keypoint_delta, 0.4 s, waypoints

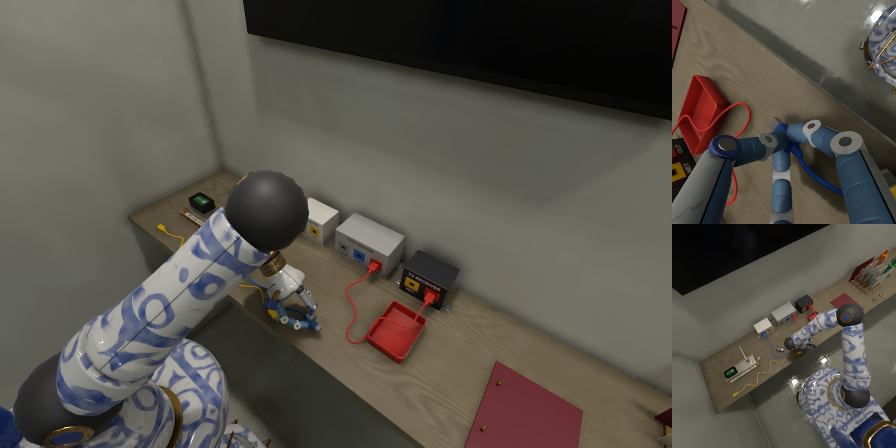R -47 660 421, 51 79 -35, -65 62 44, 5, tips 0 -5 142, 13 4 145, -13 4 145. Base. Camera 705, 2 65 76, 100 -2 0

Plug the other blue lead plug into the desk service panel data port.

R504458503523497540511503532t500508495i473491482m527491482 B500500500
